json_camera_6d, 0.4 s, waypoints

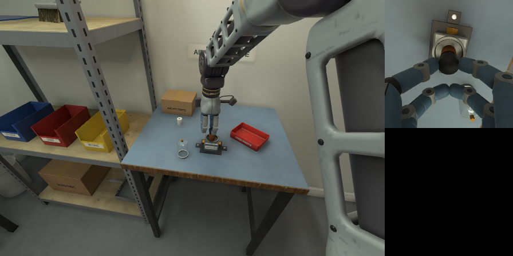R 61 4 653, -1 79 62, 3 62 -79, 21, tips 19 -18 146, 18 18 146, -18 6 142, -18 -6 142. Camera 505, 0 -79 -61
{"arm": {"position": [0.061, 0.004, 0.653], "rotation": [0.999, -0.014, 0.033, 0.035, 0.616, -0.787], "gripper": 0.021, "thumb": [0.019, -0.018, 0.146], "index": [0.018, 0.018, 0.146], "middle": [-0.018, 0.006, 0.142], "ring": [-0.018, -0.006, 0.142]}}

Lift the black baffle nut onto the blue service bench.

{"arm": {"position": [0.063, -0.006, 0.646], "rotation": [0.999, 0.033, -0.027, -0.042, 0.616, -0.787], "gripper": 0.006, "thumb": [0.019, -0.006, 0.141], "index": [0.018, 0.003, 0.140], "middle": [-0.018, 0.003, 0.140], "ring": [-0.018, -0.003, 0.140]}}
